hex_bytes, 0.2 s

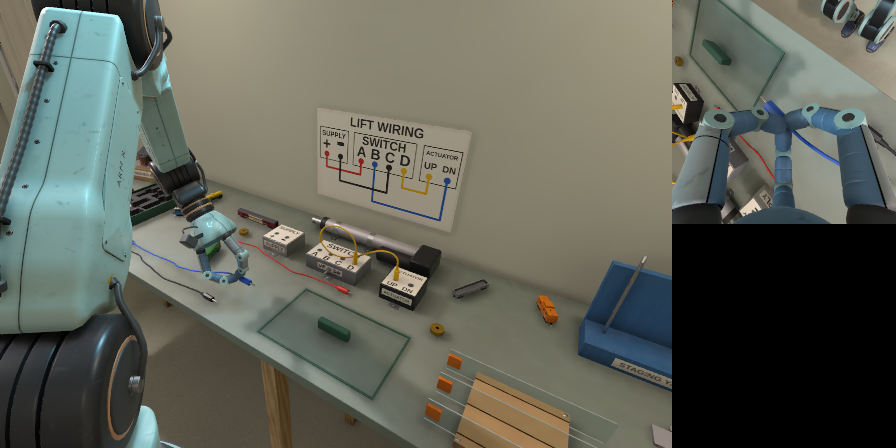R -189 462 581, 51 80 -32, -68 60 42, 1, tips 0 -6 129, 9 4 133, -9 4 132. Base. Camera 1391, 1 49 87, 100 -2 0

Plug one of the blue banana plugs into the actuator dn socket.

84374872274E81E80BFFF800800800800800800800800800800800800
